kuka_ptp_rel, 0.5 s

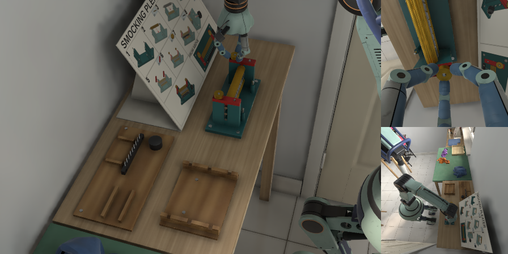R joints 24 10 91 6 67 16, 445 -181 114, -1 1 -100, 75 -66 -1, 21, tips 0 -19 147, 16 9 147, -16 9 147. Torso joints 81. Base. Camera 171 927 1051, 24 -64 -73, -95 -31 -4

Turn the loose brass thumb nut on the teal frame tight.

PTP_REL {A1 0.02, A2 -0.03, A3 -0.03, A4 0.06, A5 0.07, A6 3.95}
GRIP(2.4)
SET_thumb({thumb_x 0.0, thumb_y 15.5, thumb_z -8.3})
SET_index({index_x -15.3, index_y -9.0, index_z -11.4})
SET_middle({middle_x 17.4, middle_y -10.6, middle_z -11.7})
